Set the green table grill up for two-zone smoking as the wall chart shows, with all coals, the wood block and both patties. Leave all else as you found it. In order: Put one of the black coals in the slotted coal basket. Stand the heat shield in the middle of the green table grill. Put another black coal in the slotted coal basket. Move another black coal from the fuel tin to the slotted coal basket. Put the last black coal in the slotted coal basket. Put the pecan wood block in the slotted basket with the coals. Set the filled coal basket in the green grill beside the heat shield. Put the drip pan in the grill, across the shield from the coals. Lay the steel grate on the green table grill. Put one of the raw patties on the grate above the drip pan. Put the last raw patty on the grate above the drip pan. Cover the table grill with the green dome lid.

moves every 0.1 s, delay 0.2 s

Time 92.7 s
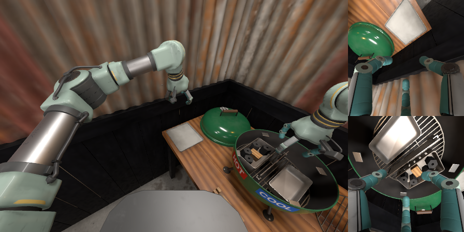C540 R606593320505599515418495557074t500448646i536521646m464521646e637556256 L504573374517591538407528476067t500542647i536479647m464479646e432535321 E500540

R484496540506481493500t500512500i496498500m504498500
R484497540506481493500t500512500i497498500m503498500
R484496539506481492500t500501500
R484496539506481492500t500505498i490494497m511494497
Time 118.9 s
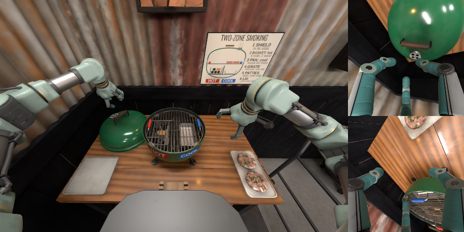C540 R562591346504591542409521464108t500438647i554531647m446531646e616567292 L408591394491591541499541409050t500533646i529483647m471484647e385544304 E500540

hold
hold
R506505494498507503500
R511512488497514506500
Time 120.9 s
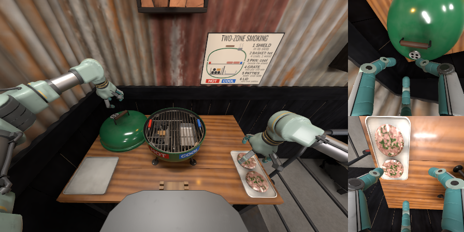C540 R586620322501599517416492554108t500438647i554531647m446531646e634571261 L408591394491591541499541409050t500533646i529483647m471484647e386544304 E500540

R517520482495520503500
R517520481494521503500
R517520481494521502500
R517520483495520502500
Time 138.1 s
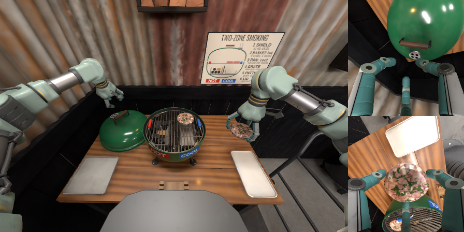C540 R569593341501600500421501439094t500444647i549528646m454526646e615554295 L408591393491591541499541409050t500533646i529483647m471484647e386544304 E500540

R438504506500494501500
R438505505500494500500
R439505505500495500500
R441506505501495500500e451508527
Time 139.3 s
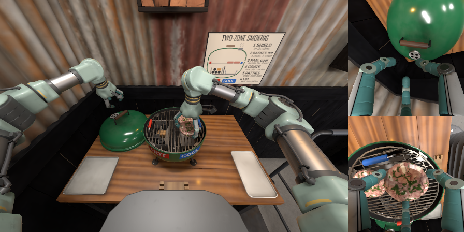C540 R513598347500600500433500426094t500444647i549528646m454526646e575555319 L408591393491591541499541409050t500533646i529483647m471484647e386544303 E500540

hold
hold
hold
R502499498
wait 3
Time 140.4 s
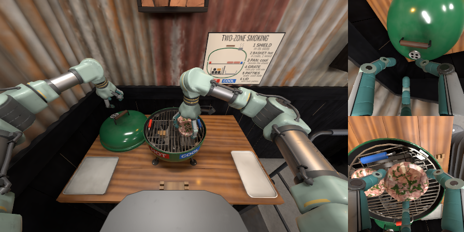C540 R513601348500600500433500426094t500444647i549528646m454526646e575557319 L408591393491591541499541409050t500533646i529483647m471484647e386544304 E500540

R502515499
R501512499
R501508499t500502500i496498500m503499500
Rt500497500i501501500m497502500
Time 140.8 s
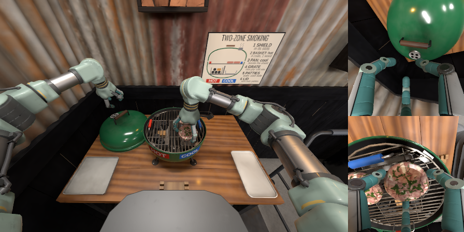C540 R513608348500600500433500426094t500444647i549528646m454526646e576563318 L408591393491591541499541409050t500533646i529483647m471484647e386544304 E500540

R501500499t500494500i505503500m493505500
Rt500494500i505503500m492505500
Rm495504500
Ri502501500m498501500
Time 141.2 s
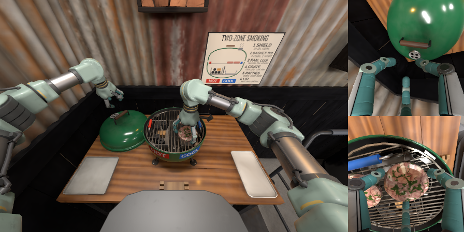C540 R513609348500600500433500426105t500439647i552530646m448530647e576564318 L408591393491591541499541409050t500533646i529483647m471484647e386544304 E500540

hold
R501496498 L502500498500500501500
R501487498 L507508497496499505500
R502475498501501500500 L512518495493497510500
R509462497503504499500e505472501 L518527494490496514500
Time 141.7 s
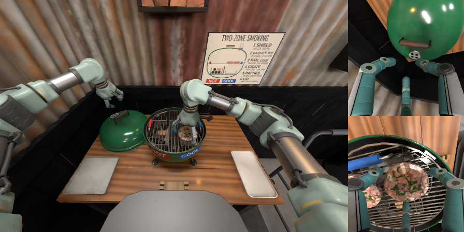C540 R513608348500600500433500426109t500437647i554531646m446531647e576563318 L408591393490591541499541409050t500533646i529483647m471484647e387544304 E500540

R519457495506508499500 L520531493490496515500
R535467491509511499500 L518527493489497515500
R548482487510511499500 L513519494490497513500
R556492485509511499500 L508509496494498509500
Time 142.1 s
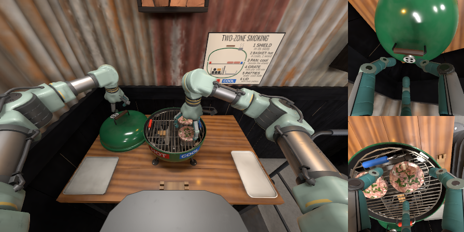C540 R517595347501600505428504431109t500437647i554531646m446531647e582552317 L414602391473592529497529404050t500533646i529483647m471484647e399546312 E500540

R557495485509511500500e550501473
R557496485509512500500e549506470
R556497484509511500500 L499499499500500500500
R556496485510511500500
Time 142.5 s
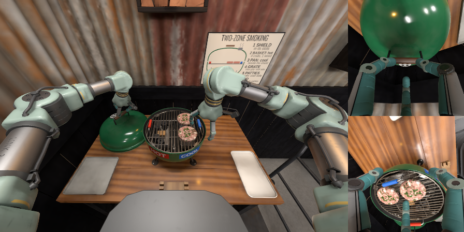C540 R537592342503598518419513443109t500437647i554531646m446531647e602551306 L415606390463590521496522402050t500533646i529483647m471484647e404547315 E500540

R556497485510511500500
R552497486510511501500
R547497488509511501500
R536497490509511502500
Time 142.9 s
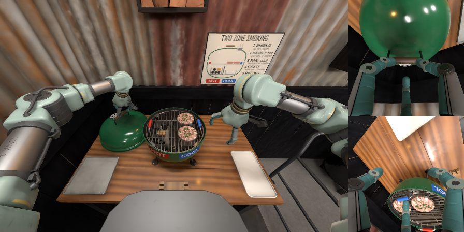C540 R559592337506595530411519458109t500437647i554531646m446531647e620553290 L415606390463591521496521402050t500533646i529483647m471484647e404547315 E500540

R524498493509510502500
R512498496507506501500
hold
hold
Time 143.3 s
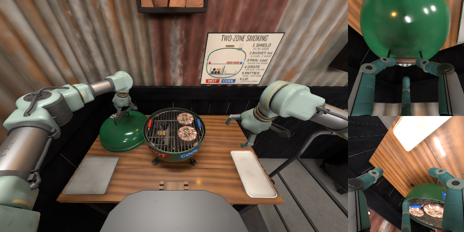C540 R572591335508591540406521472109t500437647i554531646m446531647e627554279 L415606391463590521496522402050t500533646i529483647m471484647e404547315 E500540

hold
hold
L500498498
hold
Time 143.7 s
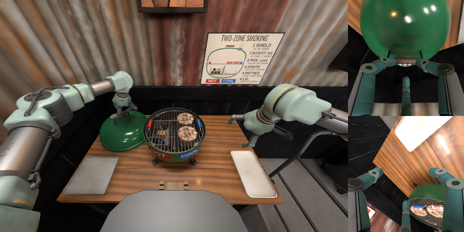C540 R572591335509591542406521474109t500437647i554531646m446531647e628554279 L415606391463591521496521402050t500533646i529483647m471484647e404547315 E500540

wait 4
R498499499 L499499498
hold
R498498499
L499499499
hold
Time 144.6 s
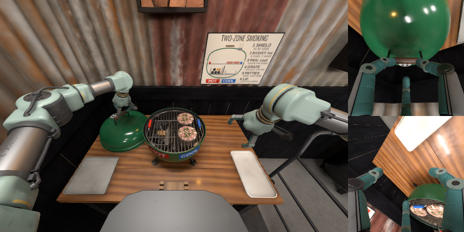C540 R572591335509591542406521474109t500437647i554531646m446531647e627554280 L415606390463590521496522402050t500533646i529483647m471484647e404547315 E500540

hold
hold
L497505500
L494513503500501500500
L492519504
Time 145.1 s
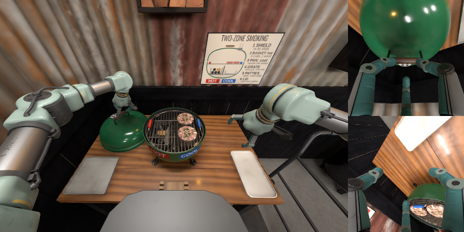C540 R572591335509591541406521474109t500437647i554531646m446531647e627554280 L415607391463591521496522402050t500533646i529483647m471484647e404548315 E500540

R499499499 L491519505500501500500
L491519504500501500500
L492517503
L493515502
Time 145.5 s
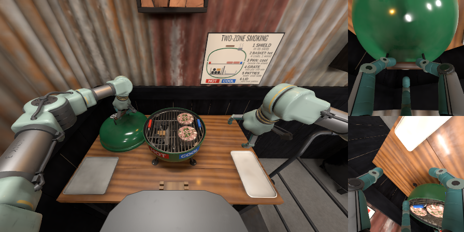C540 R572591335509591541406521474109t500437647i554531646m446531647e627554280 L412614393463591521495521402050t500533646i529483647m471484647e405553316 E500540

L494511501t500496500i496502500m504502500
L496507500t500489500i489506500m511506500
L498503499t500489500i489506500
Lt500488500i489506500m511506500
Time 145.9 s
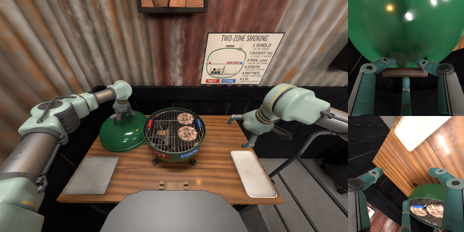C540 R572591335509591541406521474109t500437647i554531646m446531647e627554280 L410620394463591521495521402042t500528646i525485647m475486647e406556316 E500540

Lt500498500i496502499m504502499
Lt500491496i487507493m513507493
Lt500482491i477513486m523513486
Lt500480490i476514484m526515483
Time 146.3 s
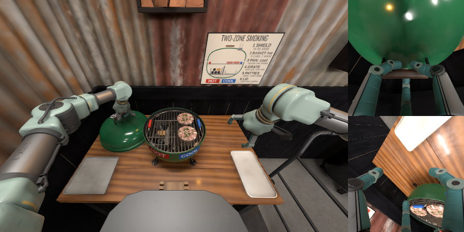C540 R572591335509591541406521474109t500437647i554531646m446531647e627554280 L410620394463591522495521402020t500519646i515491645m484491646e406556316 E500540

L501495499t500486493i482509489m522513486
L500485499
L499476499t500489494i486505491m520512486
L497467499500503500500t500488493i484506489m521514484
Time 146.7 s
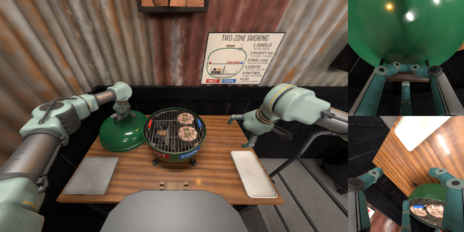C540 R572591334509591541406521474109t500437647i554531646m446531647e628554279 L410620394464591521495521402003t500510642i506500641m490493644e406556315 E500540

L496463500500506500500i484505489m519513485
L497457499500512500500t500487493i482505489m519514485
L498454498501518500500i483505490m519513486
L498454498501521500500i484505490
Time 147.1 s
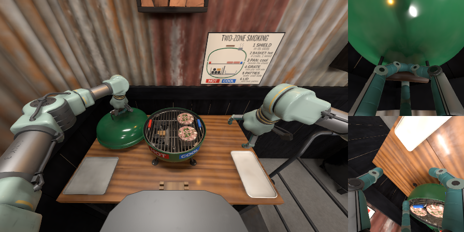C540 R572591334509591541406521474109t500437647i554531646m446531647e628554279 L409609395465591524488521403002t500510642i506501640m491494643e403550314 E500540

L498456498500522500500t500488494i485505491m519512487
L498456498500522500500t500489494i486505491m518512487
L498456498500522500500t500490495i486504492m516512489e491483493
L498456498500521500500t500491495i487503493m515511489e493483493
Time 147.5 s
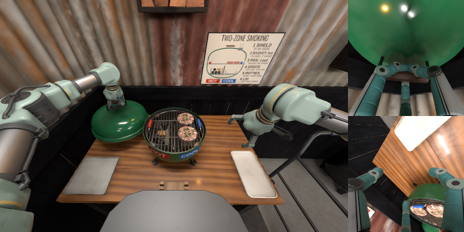C540 R572591334509591541406521474109t500437647i554531646m446531647e628554279 L408593395473591533461521410002t500510643i506501641m492493644e396544310 E500540

L498457498500521500500t500492496i489502494m513511491e495486494
L498457498500522500500t500492496i490501495m512510491e498487497
L498457498501522500500t500493497i491500495m512509492e499486498
L498457498501522500500t500494497i491500496m511508493e501486498
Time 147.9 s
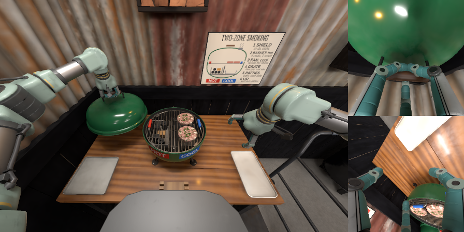C540 R572591335509591541406521474109t500437647i554531646m446531647e628554279 L407578395484591539438521425003t500510643i507500642m491494645e392538307 E500540

L500458497501521500500i492499496m510508493e504486501
L505462495500521500500t500495497i493499497m509507493e506488501
L511467494500522500500t500496498i494498498m508507494e507490502
L517473491500522500500m508507495e506492502
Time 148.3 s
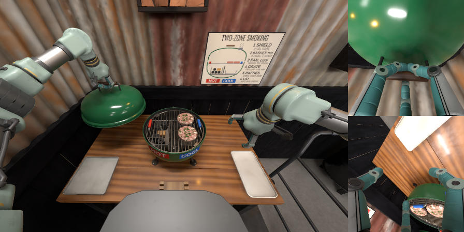C540 R572591335509591541406521474109t500437647i554531646m446531647e628554279 L407564395495591542419521445003t500510644i507500642m490493645e392533306 E500540

L523479489500522500500e504495500
L531486486500521500500t500497499e503499500
L537492484500522500500i494498498e503502502
L541496482500522500500e503504503
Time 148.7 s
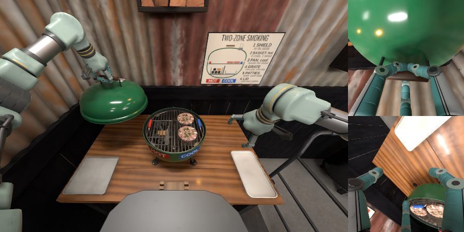C540 R572591335509591541406521474109t500437647i554531646m446531647e628554279 L416557392507591542407521470004t500511644i507500642m490493645e392531305 E500540

L542497482500522500500t500497498i495497498m507506495e504504503
L543496482500521499500t500498499i496497499m506505496e507503505
L543497482500521500500t500499499i497497499e509504506
L543498482500522500500e511504508
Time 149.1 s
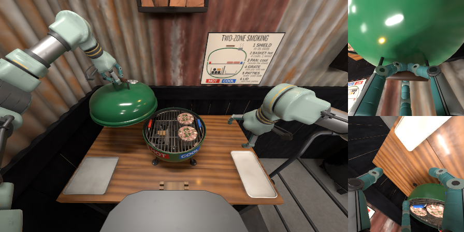C540 R572591335509591541406521474109t500437647i554531646m446531647e628554279 L431558386518591538402521497005t500511644i507500642m490493645e392532306 E500540

L542497482500522500500m505505496e512504508
L542497482500522499500e514503509
L542497482500521499500t500497499i495497498m507506495e516503510
L542497482500521500500i494498498m508506495e518503510
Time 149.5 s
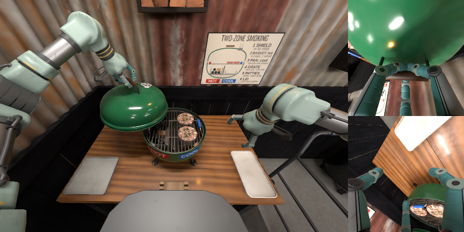C540 R572591335509591541406521474109t500437647i554531646m446531647e628554279 L448558380528591531405521525005t500512644i508500643m489493645e395534308 E500540

L542497482500522500500t500495498i493498497m509507494e521503512
L542497482500522500500e523503512
L542497482500522499500t500496498i494498498m508506495e524502512
L542497482500522499500
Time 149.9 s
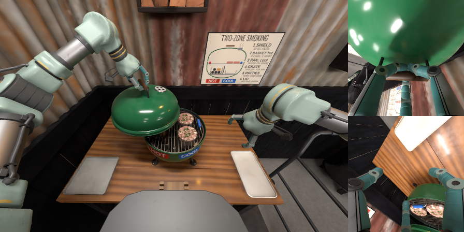C540 R572591335509591541406521474109t500437647i554531646m446531647e627554279 L464559374536591522416521551004t500511644i507499642m490493645e401535312 E500540

L542497483500521500500t500498499i495498499m507506496
L542497483500521500500i495497499
L541497483500521500500m507505496
L538497484500520499500t500498499i496497498m506505496
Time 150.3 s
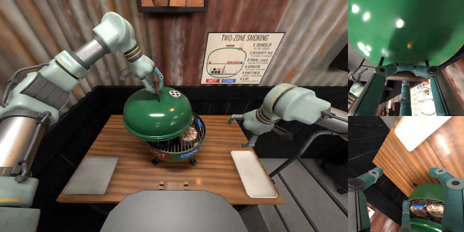C540 R572591335509591541406521474109t500437647i554531646m446531647e627554279 L480559368540591511434521572005t500511644i507499643m489493646e411535316 E500540

L534497485500518499500t500499500i496497499
L525497488500514500500i497496499m505504497
L518496491500510500500t500499500
L508496494i497496500m504504498
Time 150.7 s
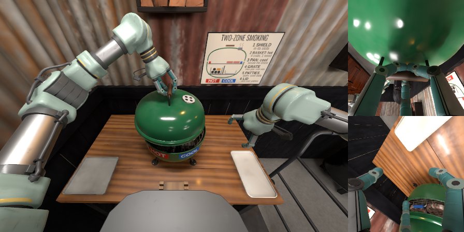C540 R572591335509591541406521474109t500437647i554531646m446531647e627554279 L494560363542591501453521585005t500511645i508499643m489492646e421536319 E500540

Lt500501500i498496500m503504498
L498496498i498495500m502504498
Lt500501500i499495500m501504498
hold
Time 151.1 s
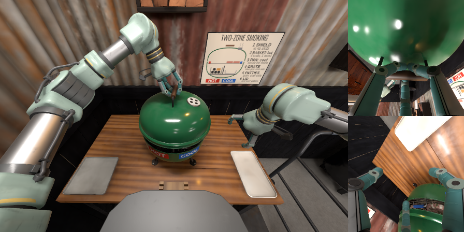C540 R572591335509591541406521474109t500437647i554531646m446531647e627554279 L496560362542591499456521587007t500513645i509499644m489492646e423536320 E500540

Lt500499500i497497500m504504498
Lt500497499i494499498m507504496
Li493500497m509504496
Li495500498m508504496
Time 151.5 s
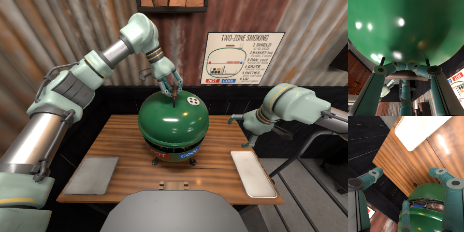C540 R572591335509591541406521474109t500437647i554531646m446531647e627554279 L496560362542591499456521587010t500513646i510497645m487493647e423536320 E500540

Lt500499499i496499498m506503496
Li497498499m505503497
Lt501500500i497497499m504502498
Lt500499500i496498499
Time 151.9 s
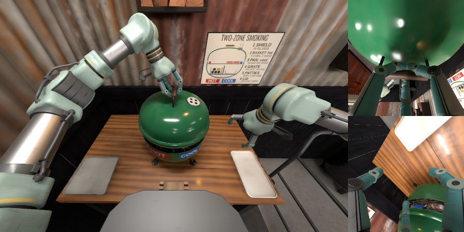C540 R572591335509591541406521474109t500437647i554531646m446531647e627554279 L496560362542591499456521587010t500513646i510498644m488492647e423536320 E500540

L498499498500499499500t500498499i493499497m506504496
L498505498500498499500i494499498
L497511498499496499500t500499499i495499498m505503497
L497513499499495498500
